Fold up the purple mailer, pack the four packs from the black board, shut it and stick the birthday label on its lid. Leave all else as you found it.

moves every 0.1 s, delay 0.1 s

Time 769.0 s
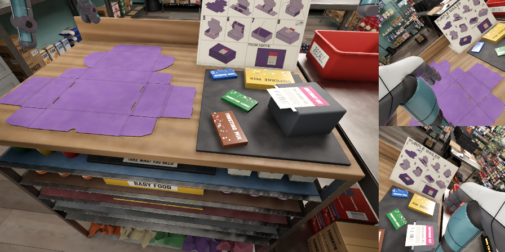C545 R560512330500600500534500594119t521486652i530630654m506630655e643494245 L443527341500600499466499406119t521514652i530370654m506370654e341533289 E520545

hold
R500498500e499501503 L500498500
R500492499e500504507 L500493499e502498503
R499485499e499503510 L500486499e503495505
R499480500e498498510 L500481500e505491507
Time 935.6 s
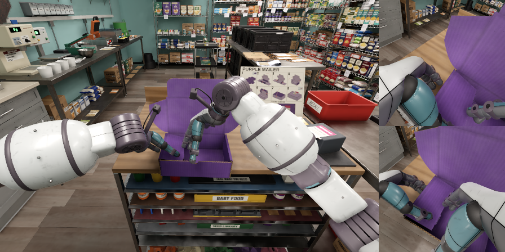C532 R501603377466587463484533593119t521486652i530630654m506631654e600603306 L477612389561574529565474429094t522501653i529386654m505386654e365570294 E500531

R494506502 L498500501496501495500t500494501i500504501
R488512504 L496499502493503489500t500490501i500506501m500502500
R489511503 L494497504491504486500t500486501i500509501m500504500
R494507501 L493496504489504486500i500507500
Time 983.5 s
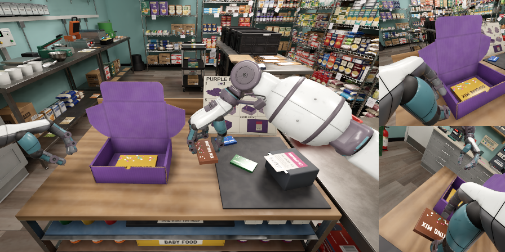C532 R508595372499600498400499490036t522517653i522591655m509556581e613574312 L404594360552585506482517403025t521465653i529419654m506419655e329549227 E500531

R450500510502505500500e466499519
R450501507e465499518
R449502505501502501500e464499517
R449501505501502501500e463498515
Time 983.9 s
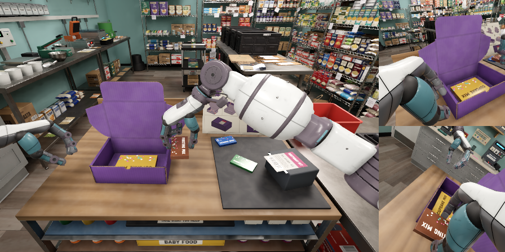C532 R487595376499600499400499497036t522517653i522591655m509556581e598573320 L404594360552585506482517403025t521465653i529419654m506419655e329549227 E500531

R449501504501502500500t499507500
R449501504501502500500
R449502505
R450503506501501501500e460497510
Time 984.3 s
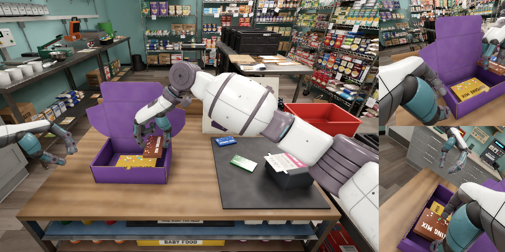C532 R465595379499600499400499499036t521517653i522591655m509556581e579572326 L404594360552585506482517403025t521465653i529419654m506419655e329549227 E500531

R452506506501502501500e461496508
R457513507
R464522509
R474534509
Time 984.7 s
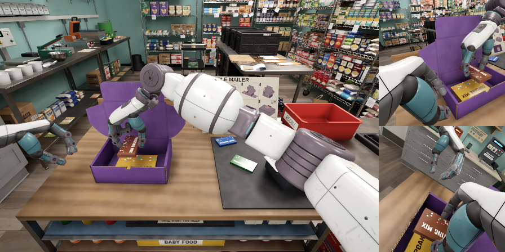C532 R445599382499600499400499501036t521517653i522591655m509556581e562572329 L404594360552585506482517403025t521465653i529419654m506419655e329549227 E500531

R484541507
R493537504
R498524502e501510497
R500512500
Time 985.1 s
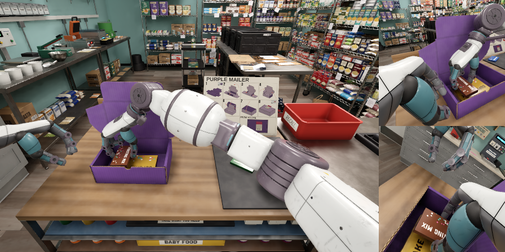C532 R438614384499600499400499501036t520517653i522591655m509556581e557578327 L404594360552585506482517403025t521465653i529419654m506419655e329549227 E500531

R501509500
R501508500t502507499
hold
R500501500
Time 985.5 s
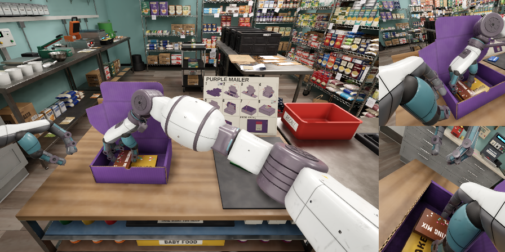C532 R439618384499600500400499501036t521517653i522591655m509556581e558580327 L404594360552585506482517403025t521465653i529419654m506419655e329549227 E500531

hold
hold
R500501500t500503500i500497500
R500498500t499500500i500499500
R502480499t500499500i500501500
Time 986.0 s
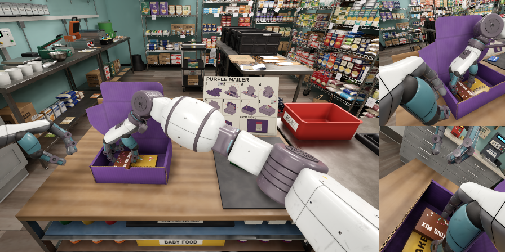C532 R439618384499600500400499501036t522517653i522592655m509556581e558580327 L404594360552585506482517403025t521465653i529419654m506419655e329549227 E500531

R505460498t500501500i500499500
R512454495500501500500t501500500i500500499
R520460492500502500500i500501500e522481503
R530471491500504500500t500496500i500507500m500499505e534487500
